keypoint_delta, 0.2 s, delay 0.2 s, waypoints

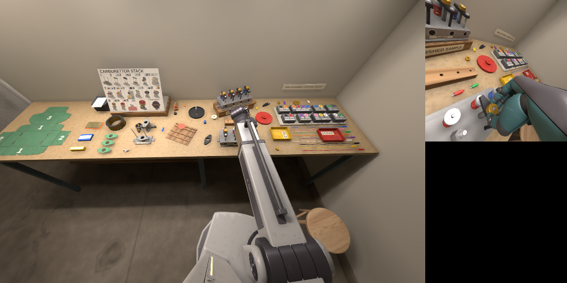R 219 705 595, -2 100 0, 87 2 49, 16, tips 15 31 122, 24 63 123, 6 63 123, -8 28 64, -17 31 56. Base. Camera 1678, 0 82 58, 100 0 0

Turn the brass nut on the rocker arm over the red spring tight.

R499502501514500524493499474t502519493i499491498m500491497r500500499l500500500 B500501500
